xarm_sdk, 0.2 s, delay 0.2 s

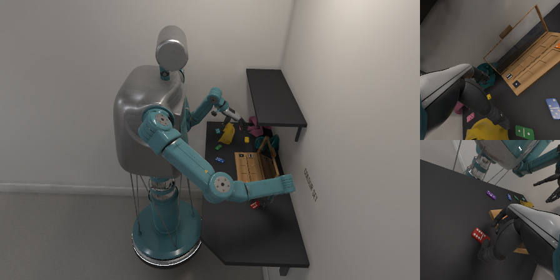R 480 -222 29, 0 0 -100, -60 80 0, 23, tips 16 21 106, 17 73 107, 6 44 74. L 379 157 148, 0 0 -100, -100 0 0, 96, tips 15 12 123, 21 -106 124, 4 -106 125. Base. Camera 262 -981 961, 0 79 -61, 100 2 3
right.set_servo_cartesian([480.1, -222.4, 28.9, -179.9, 0.0, -142.8])
right.set_gripper_position(200)
right.move_thumb(16.4, 20.9, 106.2)
right.move_index(16.6, 73.3, 107.3)
right.move_middle(6.3, 43.7, 74.2)
left.set_servo_cartesian([378.8, 157.1, 148.2, 179.9, 0.0, -90.0])
left.set_gripper_position(850)
left.move_thumb(15.1, 12.0, 123.1)
left.move_index(21.2, -105.7, 124.2)
left.move_middle(4.1, -106.2, 125.3)
base.move(0.0, 0.0, 0.0)

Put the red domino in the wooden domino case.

right.set_servo_cartesian([480.2, -223.2, 9.0, -179.9, 0.0, -142.9])
right.set_gripper_position(203)
right.move_thumb(17.2, 20.4, 106.2)
right.move_index(16.6, 73.4, 107.3)
right.move_middle(5.6, 43.7, 74.0)
left.set_servo_cartesian([378.9, 157.0, 148.3, 180.0, 0.0, -90.0])
base.move(-0.3, 0.1, 0.0)
